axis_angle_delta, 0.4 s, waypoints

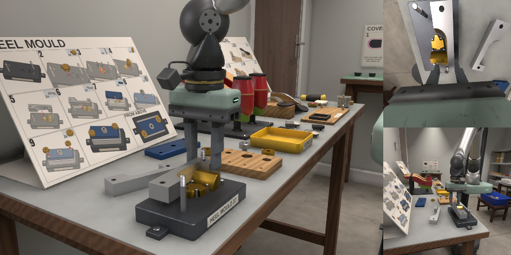R 422 -329 861, 0 0 -100, 0 -100 0, 36. Camera 919 -36 1060, -82 -52 -24, -54 84 -1

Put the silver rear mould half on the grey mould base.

position: 0.0 0.0 -1.0; rotation: -0.16 -0.99 0.03 0.2; gripper: 2.5
